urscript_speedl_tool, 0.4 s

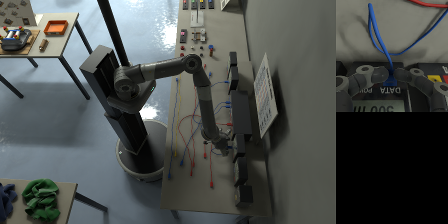R 264 1455 582, 45 89 1, 6 -5 100, 7, tips 0 -18 158, 30 126 156, 0 13 161, -30 115 165. Base. Camera 1507, -7 86 51, 100 8 0

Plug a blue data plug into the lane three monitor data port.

speedl(in_tool([-0.016, -0.001, 0.008, 0.00, 0.00, 0.00]), a=5)
rq_move(255)
set_thumb([0.000, 0.000, 0.000])
set_index([0.000, 0.000, 0.000])
set_middle([0.000, 0.000, 0.000])
set_ring([0.000, 0.000, 0.000])
set_base([0.000, 0.000, 0.000])
